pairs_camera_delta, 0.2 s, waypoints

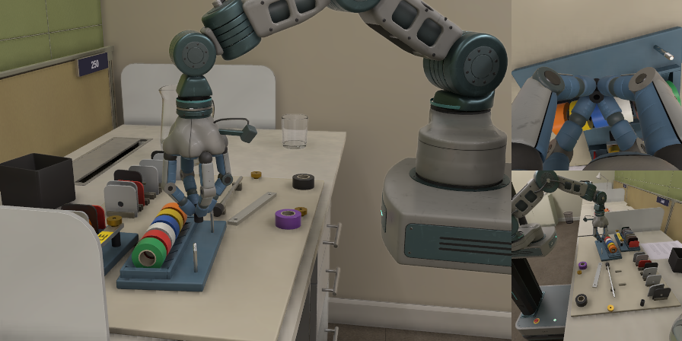R -100 60 1094, 1 96 29, -91 13 -40, 10, tips 0 -15 156, 14 0 156, 0 14 157, -15 0 156. Base. Camera 480, -1 -96 -29

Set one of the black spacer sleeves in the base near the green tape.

position x=+1 y=+11 z=-51 rotation rx=-0.4 ry=+0.5 rz=+0.3 grip=-10 thumb thumb_x=+0 thumb_y=+8 thumb_z=-5 index index_x=-15 index_y=+0 index_z=-8 middle middle_x=+0 middle_y=-16 middle_z=-9 ring ring_x=+14 ring_y=+0 ring_z=-7
